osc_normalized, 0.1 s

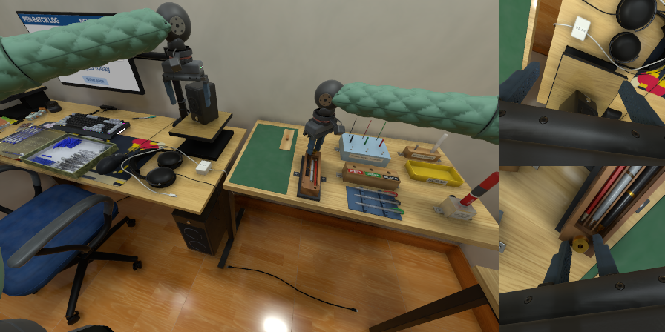R 751 -159 63, 0 0 -100, -64 77 0, 31. L 734 286 236, 0 0 -100, 0 100 0, 110. Camera 147 12 499, 74 9 -67, 13 -99 0

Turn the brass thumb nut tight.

[-0.001, 0.005, -0.002, 0.003, -0.004, 0.321, 0.44, -0.001, 0.001, 0.002, 0.000, 0.000, 0.000, -1.00]
